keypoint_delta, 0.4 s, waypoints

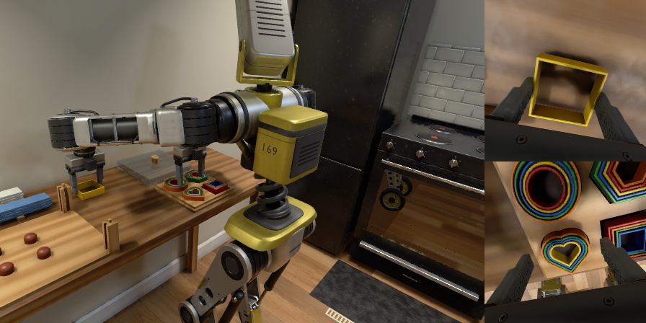R -130 508 1010, 6 100 -5, 64 0 77, 85. L -475 560 973, 0 100 0, 63 0 77, 75. Base. Camera 588, 4 39 92, 100 -10 0

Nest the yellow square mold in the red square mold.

R448479561510500541467500474 L505479501498500497504500504 B500500500
